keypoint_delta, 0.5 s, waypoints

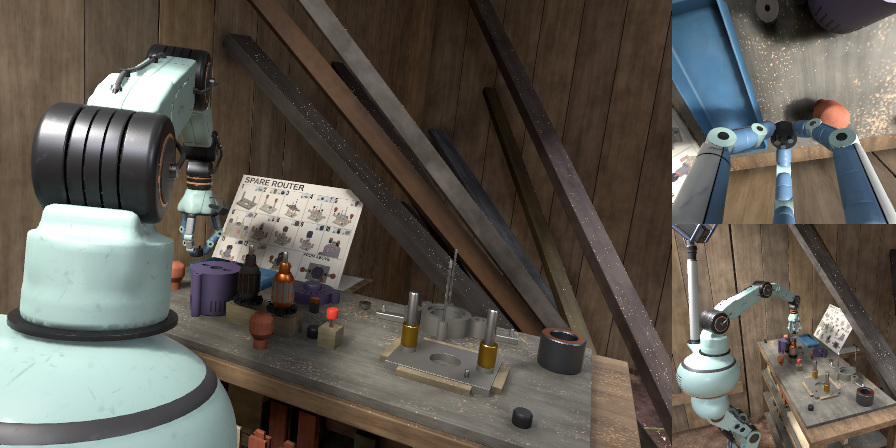R -311 320 1239, 0 100 1, -92 0 -38, 23, tips 0 -19 146, 16 10 146, -18 10 146. Base. Camera 422, 2 18 98, 100 -9 0

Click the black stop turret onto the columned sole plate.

R566441452485500475510499523t500511495i485492492m517491491
